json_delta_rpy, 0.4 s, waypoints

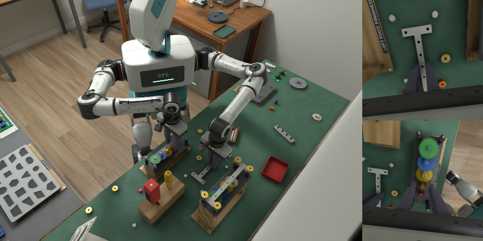R 418 -18 92, 1 0 -100, -84 -55 0, 38. L 512 146 17, 0 0 -100, -84 -54 0, 16. Base. Camera 1072 -152 1029, -63 17 -76, 24 97 2

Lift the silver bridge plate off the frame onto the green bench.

{"right": {"position": {"x": 0.5, "y": -0.5, "z": -6.6}, "rotation": {"roll": 0.1, "pitch": 0.0, "yaw": 0.0}, "grip": 0.00}, "left": {"position": {"x": 0.1, "y": -0.2, "z": -5.0}, "rotation": {"roll": -0.1, "pitch": 0.0, "yaw": 0.1}, "grip": 0.31}, "base": {"forward": -0.1, "left": 0.0, "turn_left": 0.0}}
